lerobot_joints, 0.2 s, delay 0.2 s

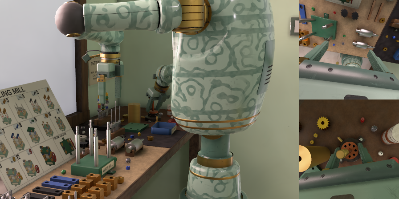R joints 13 66 -40 100 46 -65 -88, 420 -478 56, 41 -27 -87, -53 -85 1, 48. L joints 91 35 -102 124 109 -96 120, 346 118 220, 1 1 -100, 2 -100 -1, 110. Torso joints 412. Base. Camera -320 1424 491, 36 -91 -19, -93 -37 1
{"right_j1.pos": 13.2, "right_j2.pos": 65.6, "right_j3.pos": -40.3, "right_j4.pos": 99.8, "right_j5.pos": 45.5, "right_j6.pos": -65.4, "right_j7.pos": -88.0, "right_grip.pos": 44, "left_j1.pos": 91.4, "left_j2.pos": 35.3, "left_j3.pos": -102.3, "left_j4.pos": 124.3, "left_j5.pos": 109.1, "left_j6.pos": -96.3, "left_j7.pos": 120.2, "left_grip.pos": 100, "t1.pos": 412.2, "forward.pos": 0.0, "left.pos": 0.0, "turn_left.pos": 0.0}

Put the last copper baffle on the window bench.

{"right_j1.pos": 14.2, "right_j2.pos": 70.2, "right_j3.pos": -39.0, "right_j4.pos": 105.2, "right_j5.pos": 50.8, "right_j6.pos": -69.2, "right_j7.pos": -86.5, "right_grip.pos": 38, "left_j1.pos": 91.4, "left_j2.pos": 35.4, "left_j3.pos": -102.3, "left_j4.pos": 124.3, "left_j5.pos": 109.1, "left_j6.pos": -96.2, "left_j7.pos": 120.3, "left_grip.pos": 100, "t1.pos": 412.2, "forward.pos": 0.0, "left.pos": 0.1, "turn_left.pos": 0.0}
